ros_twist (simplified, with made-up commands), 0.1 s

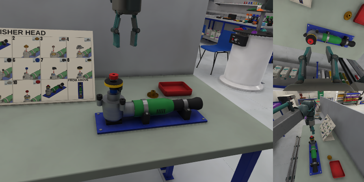R 726 -581 282, 0 0 -100, -96 -29 0, 46. Base. Camera 846 -4 403, -25 -86 -44, -97 25 7

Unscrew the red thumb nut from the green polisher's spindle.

twist: {linear: {x: 0.051, y: 0.025, z: -0.033}, angular: {x: 0.00, y: 0.01, z: -1.88}}
gripper: {position: 0.046}
cmd_vel: {linear: {x: 0.000, y: 0.000}, angular: {z: 0.00}}
